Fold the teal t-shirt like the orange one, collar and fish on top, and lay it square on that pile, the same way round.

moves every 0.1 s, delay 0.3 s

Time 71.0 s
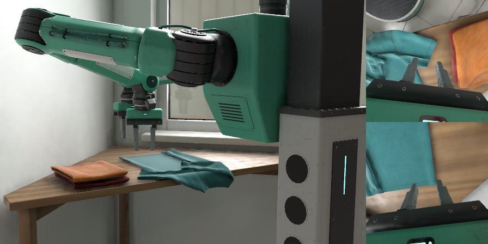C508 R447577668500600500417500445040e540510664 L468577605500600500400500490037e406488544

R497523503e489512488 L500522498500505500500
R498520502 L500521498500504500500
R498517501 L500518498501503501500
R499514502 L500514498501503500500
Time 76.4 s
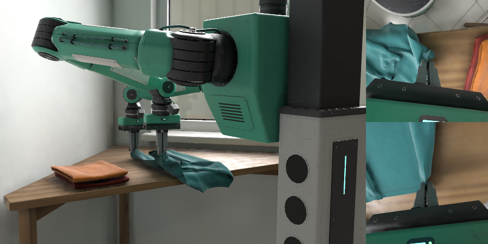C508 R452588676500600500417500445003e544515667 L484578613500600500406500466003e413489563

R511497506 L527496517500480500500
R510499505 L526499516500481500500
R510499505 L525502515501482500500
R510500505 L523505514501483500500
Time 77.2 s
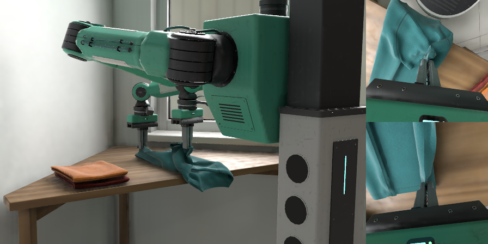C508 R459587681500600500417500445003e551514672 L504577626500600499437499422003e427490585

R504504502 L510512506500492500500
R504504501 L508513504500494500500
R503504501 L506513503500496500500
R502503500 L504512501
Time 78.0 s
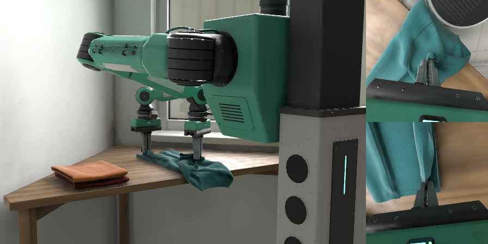C508 R462591683500600500417500445003e553516673 L511587631500600499452499412003e434498593

hold
hold
hold
R501499500 L505500501
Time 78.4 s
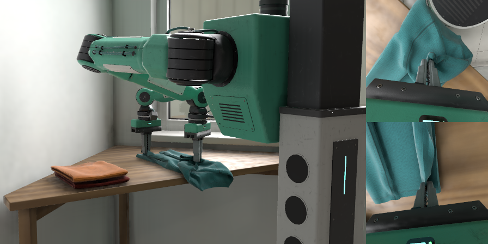C508 R462591683500600500417500445003e553516673 L511588631500600500452500412003e434498593

L509500502
R501499501 L510500503
R501500501 L508500503
L507500503
R501499500500500500515 L505500502500500500515
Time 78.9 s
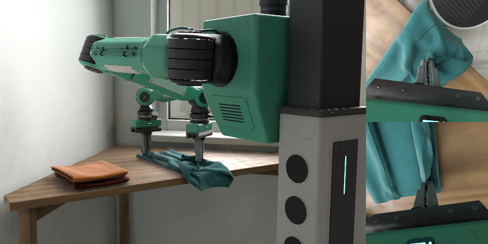C508 R462591683500600500417500445003e553516673 L514588632500600500452500412003e436499594

R502499501 L504500502e505499504
R503499501500500500512 L503500502500500500524
R505499502 L504499504
R506499502500500500511 L505499505500500500513
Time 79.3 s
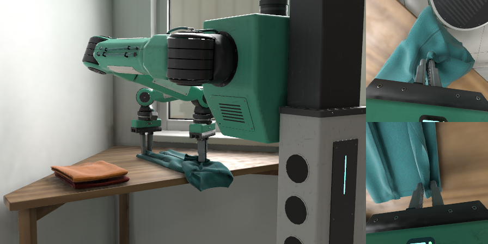C508 R462592684500600500417500445018e553516673 L516589633500600500452500412018e438499596

R508498504 L505499507
R509498504500500500510 L506499508500500500512
R510498505 L507499510
R510498505 L507499510
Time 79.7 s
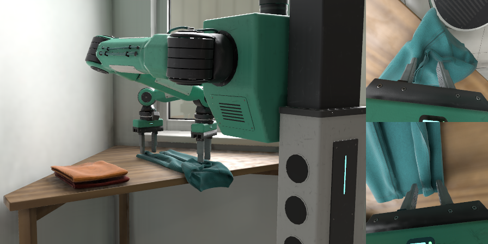C508 R464592685500600500417500445040e555516675 L517589636500600500452500412043e440499598

R507498504 L504499507
Re500497500
hold
hold
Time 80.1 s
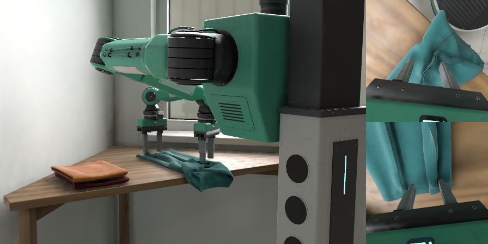C508 R468591687500600500417500445050e559516677 L520589640500600499452500412055e442500600

hold
hold
R503497500504500494500 L507500508
R505495502507500490500 L513500516500501500500
R507495504506500491500 L515499518e519502513
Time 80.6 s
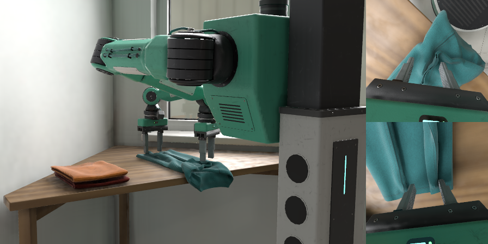C508 R468591687500600500417500445050e559514677 L520588640500600500452500412055e442500600

R511498506504500495500 L514499516500501500500
R515499508502500498500 L512499513
R518499510501500498500 L509500510501501500500
R519498510501500498500 L506499508501502500500
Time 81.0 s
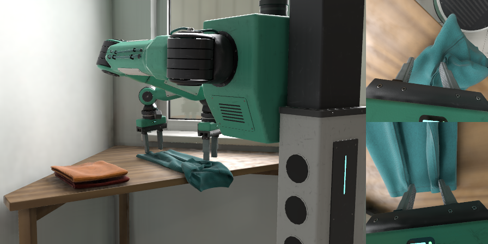C508 R470590689511599507417513445050e555512675 L524588646500600499451499413055e449501605

R517497507501499498500 L504498504500503500500
R514493505500495500500 L501493501500506500500
R511488503498489501500 L499485499500511500500
R509481502497486502500 L497475496501514500500
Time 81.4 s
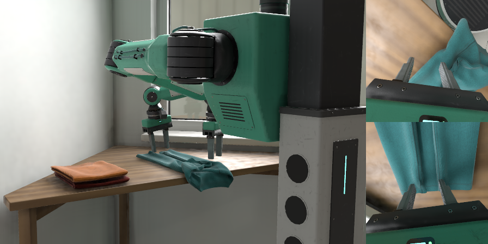C508 R477590693513599509418516445050e561511678 L528589650500600500449500414055e452502607

R508475501496486502500 L497469495500514500500
R507472501496486502500e514487506 L495467495500514500500
R508473501496486502500e513487506 L494468495500515500497e492482493
R508476501497485502500e513489505 L492471494500516500500e491483492
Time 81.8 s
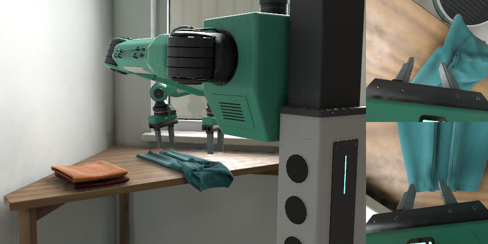C508 R482584695510599508427513433050e568508682 L527581650500600500436500423055e450497605

R509478502498484501497 L491475493500518500500e491487492
R509480501498483501500 L488478492500519500500
R509480501498483501500 L485478492500519500497
R510481500499483501500 L482478491500519500500
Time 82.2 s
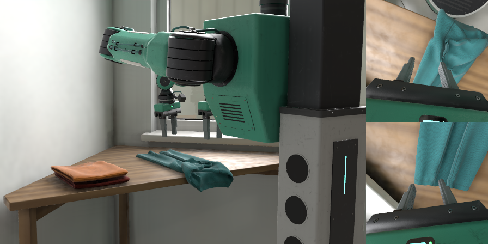C508 R485574696506600505443507418050e574502684 L525569648500600500420500439052e446490602

R510481500499483501500 L480479490500519500500
R510481500499483500500 L476479488499519500500
R510482499498483500496 L473480487499519500495
R511483499498483501500 L471481487500518500500e477493476
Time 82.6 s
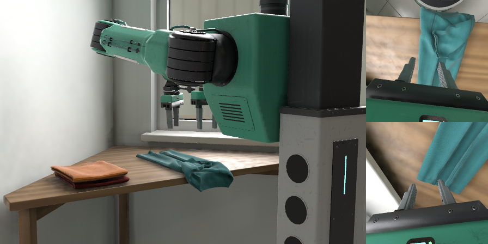C508 R489566696504600504465505406047e581499686 L518560645500600501407500464049e439486595

R511483499499483501500 L469482486500518500500e477493474
R511483499499484501500 L467482485500519500500e477494472
R511483498498484501500 L465483484500519500496
R511484498498483501500e511492501 L462485484500519501500
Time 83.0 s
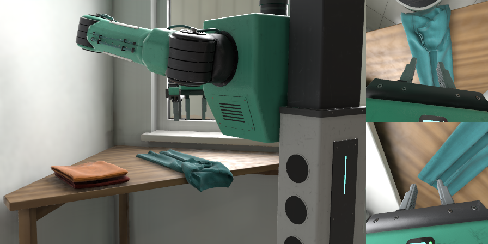C508 R493559697502600502490502401043e587496687 L506552640500600500400500491044e429482585

R511486498499484501497e509494501 L464487484500518501500
R507491499499490500500 L477491489500511500500
R503496499
hold
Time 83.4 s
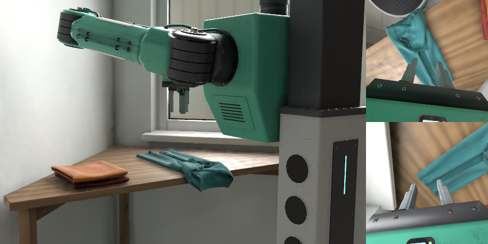C508 R498553696500600500514500401040e592493688 L491545634500600501402500519040e419481571

hold
hold
L500499499
hold
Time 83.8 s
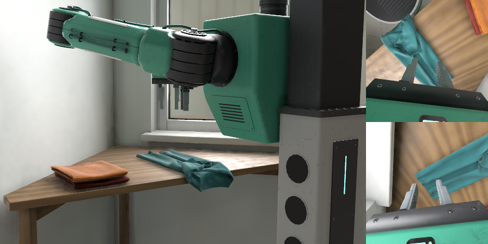C508 R499551696500600499520499402040e593493688 L487544632500600501403500525040e418482569

hold
hold
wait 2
R500499499
hold
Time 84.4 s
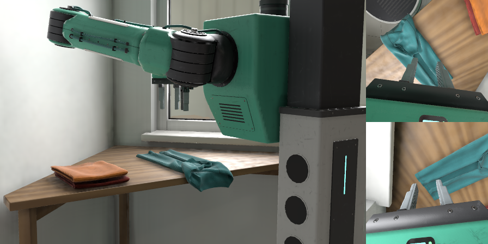C508 R499551696500600499520499402040e593493688 L487544632500600501403500525040e418482569

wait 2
R496505501500498501500 L491508517500505500500
R492511502500495501500 L482516534500509500500
R489515504500494501500 L478521542500511499500e506518516
R490515504500494501500 L479521541501511499500e507516516
R491514503500494501500 L480520538502511500500e508515516
R492513502500494501500 L481519536502512500500e508516515
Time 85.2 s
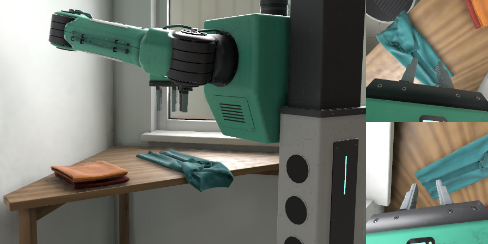C508 R497554697499600499524499403040e590495688 L482548641500600500405500533040e419486573

R492513503500495501500 L482519534502512500500e508517514
R492514503500495501500 L483519533502511499500e510516516
R492514502500494501500 L484519531502511500500
R493514502500494501500 L485518529502511500500
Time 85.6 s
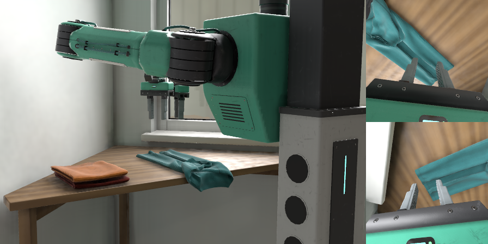C508 R493561699498600499532499405040e586499687 L474557658502600501412501548040e423493580

R494514502500494502500 L487518526502511500500
R494514502500494502500 L488518524501511499500
R495514501500494501500 L489518522501512500500
R495515501500494501500 L490517519502511500500
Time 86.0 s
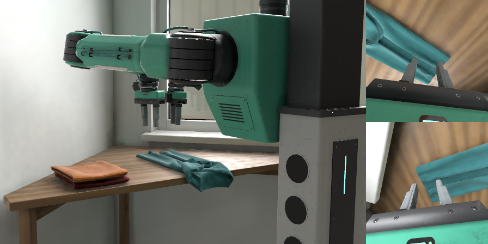C508 R489567700497600498540499408040e583503687 L467565671503600503421501561040e427499585

R496514501500494501500 L492517516502511500500
R497514501500495501500 L493517513502511499500
R497514500500495501500e493508498 L496517510502511499500e509511508
R497515500500495501500e494507497 L497516507501510500500
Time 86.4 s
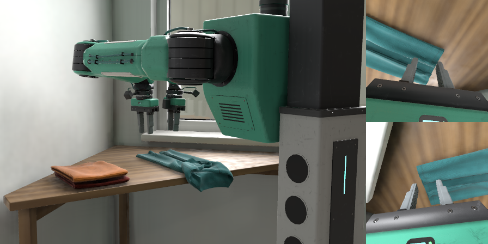C508 R487574701495600497548500412040e581507686 L463573680504600503432501573040e431505590

R498514500500496501500 L498516505501507500500
R499515500 L499516504
R499515500 L499517503
R499515500 L499515503
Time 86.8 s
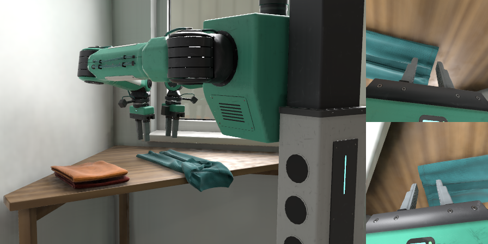C508 R485580702494600496555500416040e579510685 L461580684506600504444500583040e434508593

R500515500 L499515501
R500515500 L500515501
R499515500 L500514501
R500515499 L500513500
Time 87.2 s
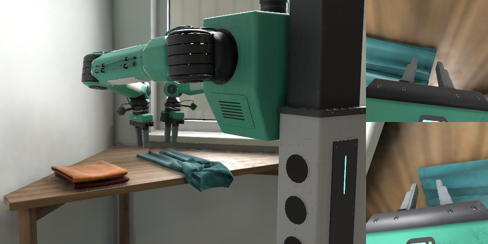C508 R485587702494600496555500417040e578514685 L460587686506600504445500584040e436513594

R500509499 L499508499
hold
hold
hold
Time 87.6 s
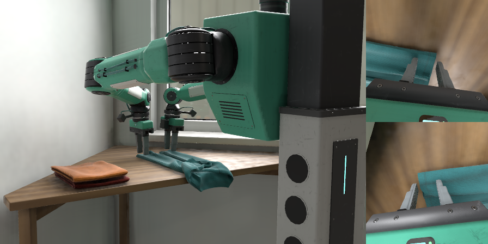C508 R485594702494600496555500417040e577518684 L460594686506600504445500584040e437517595

hold
hold
L500499498
hold
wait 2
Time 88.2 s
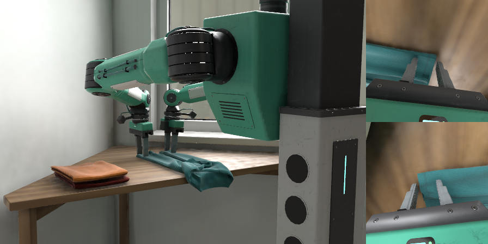C508 R484594702494600496555500417040e577518684 L460594686506600504445500583040e437516595

R501502499 L500502499
R501505499 L500505499
R500505499 L500505499
R500503499 L500504499
hold
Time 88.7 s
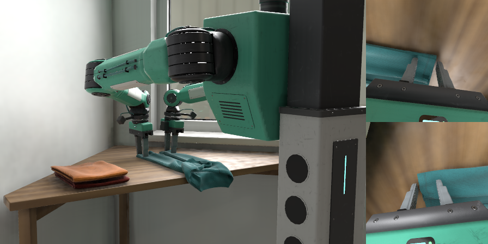C508 R485595702494600496555500417040e577518684 L460595686506600504445500583040e437517595

hold
hold
R500502499500500500494 L500503498500500501493
hold
L500503499
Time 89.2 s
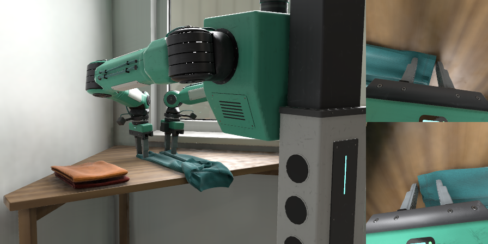C508 R484595702494600496555500417039e577519683 L460595686506600504445500583040e438518595

hold
hold
hold
hold
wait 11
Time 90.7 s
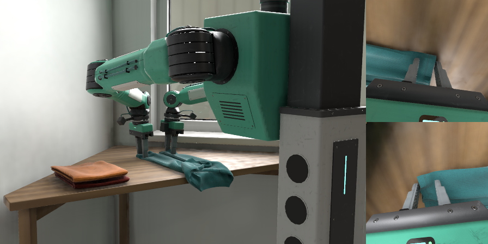C508 R484595702494600496555500417034e576519683 L460595686506600504445500583033e438517595

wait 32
R500502499500500500492 L500503499500500500493
hold
hold
L500503499501500500500
R500502500501500501494 L500503499501500500493
hold
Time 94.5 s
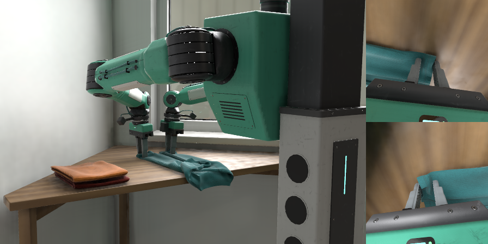C508 R484595702495600495555499417026e576519683 L460595686506600503445500583026e438518595

hold
R501502500500500500500
R501502500500500500492 L500503500500500500493
hold
L500503499
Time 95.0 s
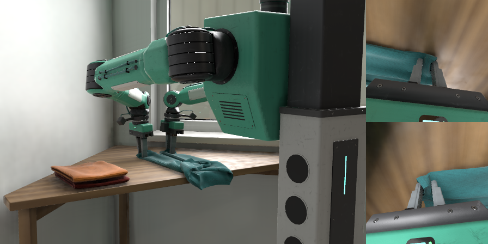C508 R484595702494600496555500417020e576519683 L460595686506600504445500583020e438518595

hold
R500502500501500500496 L500503499501500500495
hold
R500502500500500500497
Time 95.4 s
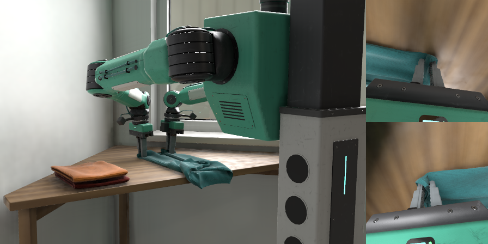C508 R484595702494600495555499417013e577519683 L460595686506600504445500583013e438518595

hold
hold
hold
hold
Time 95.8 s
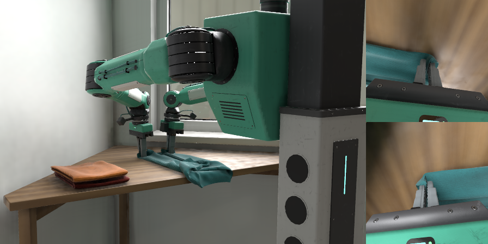C508 R484595702494600496555499416004e576519683 L460595686506600504445500583007e437518595

R501502499501500500490
hold
hold
hold
hold
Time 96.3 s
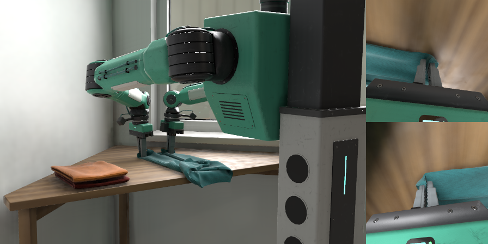C508 R484595702494600496555500416004e576519683 L460595686506600504445500583007e437518595

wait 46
R499497501 L498498501
R498492503 L497493503
R497490505 L497491505
R497489505 L497490505
R496491506 L495491507500500501495
R494494509 L494493509
